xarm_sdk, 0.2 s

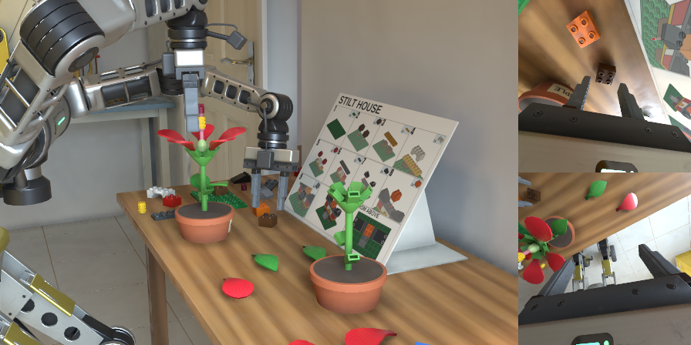R 362 -177 280, 0 0 -100, 0 -100 0, 110. L 525 40 49, -11 -20 -97, 86 -51 0, 47. Base. Camera 338 -1297 475, 12 96 -26, 99 -13 -2
right.set_servo_cartesian([362.5, -177.5, 280.0, -180.0, 0.0, 0.0])
right.set_gripper_position(850)
left.set_servo_cartesian([524.8, 40.5, 49.0, 179.8, 13.3, 59.4])
left.set_gripper_position(366)
base.move(0.0, 0.0, 0.0)

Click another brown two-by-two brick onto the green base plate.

left.set_servo_cartesian([525.2, 41.3, 36.0, 179.8, 13.3, 59.4])
